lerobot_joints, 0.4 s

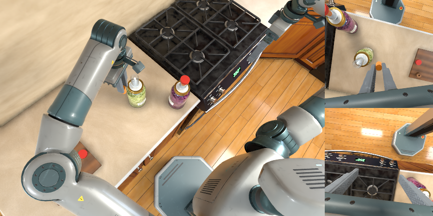R joints 21 118 5 116 -54 102 -154, 335 -502 328, 0 0 -100, 0 100 0, 128. L joints 113 14 -88 80 -69 102 -88, 610 16 285, -1 0 -100, -39 92 1, 19. Torso joints 701. Base. Camera 306 179 913, 20 -31 -93, -71 -70 8
{"right_j1.pos": 21.5, "right_j2.pos": 117.6, "right_j3.pos": 5.2, "right_j4.pos": 116.0, "right_j5.pos": -53.7, "right_j6.pos": 101.9, "right_j7.pos": -154.2, "right_grip.pos": 100, "left_j1.pos": 113.0, "left_j2.pos": 14.0, "left_j3.pos": -87.7, "left_j4.pos": 79.9, "left_j5.pos": -68.7, "left_j6.pos": 101.5, "left_j7.pos": -88.2, "left_grip.pos": 15, "t1.pos": 701.4, "forward.pos": 0.0, "left.pos": 0.0, "turn_left.pos": 0.0}

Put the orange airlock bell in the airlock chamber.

{"right_j1.pos": 21.3, "right_j2.pos": 117.7, "right_j3.pos": 5.3, "right_j4.pos": 116.0, "right_j5.pos": -53.6, "right_j6.pos": 101.8, "right_j7.pos": -154.1, "right_grip.pos": 100, "left_j1.pos": 114.9, "left_j2.pos": 2.9, "left_j3.pos": -88.5, "left_j4.pos": 65.2, "left_j5.pos": -68.2, "left_j6.pos": 102.2, "left_j7.pos": -91.8, "left_grip.pos": 10, "t1.pos": 701.3, "forward.pos": 0.0, "left.pos": -0.1, "turn_left.pos": 0.0}
